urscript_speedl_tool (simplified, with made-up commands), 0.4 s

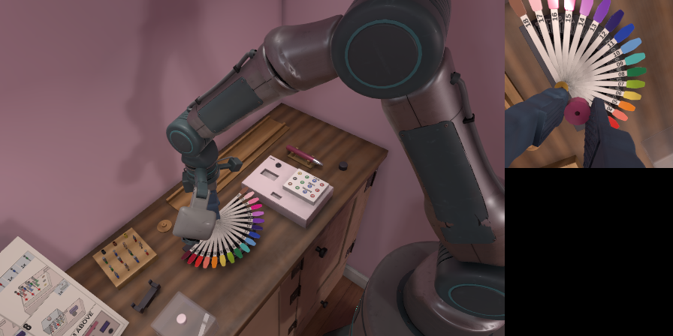R -131 647 466, 0 100 -5, 13 -5 -99, 23. Camera 768, -4 73 69, 100 6 0

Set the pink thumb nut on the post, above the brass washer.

speedl(in_tool([-0.020, -0.044, 0.048, -0.01, 0.01, -0.39]), a=5)
rq_move(255)
